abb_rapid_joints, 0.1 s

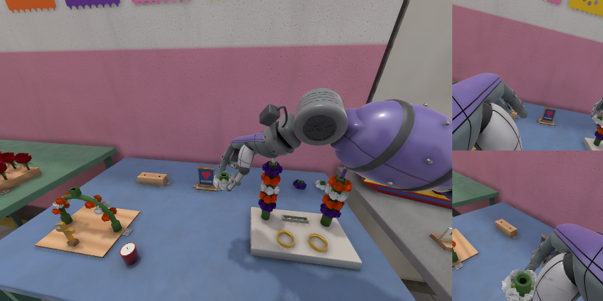R joints 120 50 -67 117 -100 64 -116, 519 -42 229, -11 49 -86, 97 25 2, 24, tips 15 20 124, 15 74 125, 7 44 65, -10 42 57. L joints 126 125 -61 115 150 -66 10, 313 367 360, 17 -76 -62, -98 -4 -21, 42, tips 15 -8 124, 15 -86 125, 7 -44 74, -10 -41 66. Torso joints 295. Base. Head -6 26. Camera 212 -10 448, 90 -9 -43, -10 -99 0
T_ROB_R: MoveAbsJ [119.8,50.3,-67.2,117.0,-100.1,63.5,-116.2], vmax, fine, tool0;
T_ROB_R: g_MoveTo 24.2;
T_ROB_R: Set_thumb [15.0,19.6,124.0];
T_ROB_R: Set_index [15.3,73.6,125.3];
T_ROB_R: Set_middle [6.6,44.1,64.8];
T_ROB_R: Set_ring [-9.8,42.2,57.1];
T_ROB_L: MoveAbsJ [125.6,124.8,-61.3,115.2,149.8,-65.6,9.6], vmax, fine, tool0;
T_ROB_L: g_MoveTo 42.0;
T_ROB_L: Set_thumb [14.7,-7.6,124.1];
T_ROB_L: Set_index [14.9,-85.7,125.3];
T_ROB_L: Set_middle [6.5,-43.5,73.7];
T_ROB_L: Set_ring [-9.7,-40.5,65.8];
Set_torso [295.1];
Set_base [0.0,0.0,0.0];
Set_head [-6.0,25.7];

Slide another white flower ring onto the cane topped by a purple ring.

T_ROB_R: MoveAbsJ [125.2,53.4,-66.2,114.5,-96.9,67.5,-114.5], vmax, fine, tool0;
T_ROB_R: g_MoveTo 9.5;
T_ROB_R: Set_thumb [15.7,26.4,123.1];
T_ROB_R: Set_index [16.0,66.9,124.3];
T_ROB_R: Set_middle [6.6,44.1,64.7];
T_ROB_R: Set_ring [-9.8,41.4,57.6];
T_ROB_L: MoveAbsJ [125.5,124.8,-61.1,115.1,149.8,-65.7,9.7], vmax, fine, tool0;
T_ROB_L: g_MoveTo 42.3;
T_ROB_L: Set_thumb [14.6,-7.7,124.1];
T_ROB_L: Set_index [14.9,-85.8,125.3];
T_ROB_L: Set_middle [6.6,-43.7,73.1];
T_ROB_L: Set_ring [-9.7,-40.5,65.9];
Set_head [-5.9,25.8];
